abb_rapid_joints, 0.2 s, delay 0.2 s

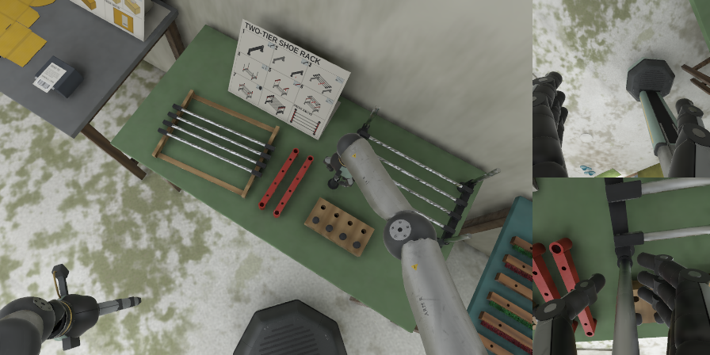R joints 74 14 -125 24 -55 26 -106, 666 -323 126, 2 0 -100, -77 -64 -1, 37, tips 0 -28 144, 23 27 147, 0 27 147, -23 27 147. L joints -22 129 23 122 -66 28 -126, 426 364 479, 0 0 -100, 0 -100 0, 126, tips 0 76 145, 23 -74 147, 0 -74 147, -23 -74 147. Torso joints 933. Base. Camera 387 -1 1260, 28 -7 -96, -27 -96 -1
T_ROB_R: MoveAbsJ [73.6,14.3,-125.1,24.3,-55.0,25.8,-106.0], vmax, fine, tool0;
T_ROB_R: g_MoveTo 37.3;
T_ROB_R: Set_thumb [0.0,-28.1,144.5];
T_ROB_R: Set_index [23.0,26.8,146.6];
T_ROB_R: Set_middle [0.0,26.9,146.6];
T_ROB_R: Set_ring [-23.0,26.8,146.7];
T_ROB_L: MoveAbsJ [-22.0,129.1,23.2,122.4,-66.2,27.6,-126.2], vmax, fine, tool0;
T_ROB_L: g_MoveTo 126.1;
T_ROB_L: Set_thumb [0.0,75.7,144.9];
T_ROB_L: Set_index [23.0,-74.1,146.5];
T_ROB_L: Set_middle [0.0,-74.1,146.5];
T_ROB_L: Set_ring [-23.0,-74.1,146.5];
Set_torso [932.6];
Set_base [0.0,0.0,0.0];

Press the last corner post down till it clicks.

T_ROB_R: MoveAbsJ [73.8,14.4,-124.6,24.5,-55.6,25.3,-106.3], vmax, fine, tool0;
T_ROB_R: Set_thumb [0.0,-27.7,144.4];
T_ROB_R: Set_index [23.0,26.9,146.5];
T_ROB_R: Set_middle [0.0,27.0,146.5];
T_ROB_R: Set_ring [-23.0,27.2,146.8];
T_ROB_L: MoveAbsJ [-21.6,129.0,23.2,122.4,-66.3,27.7,-126.3], vmax, fine, tool0;
Set_torso [931.7];
Set_base [-0.1,0.0,0.0];
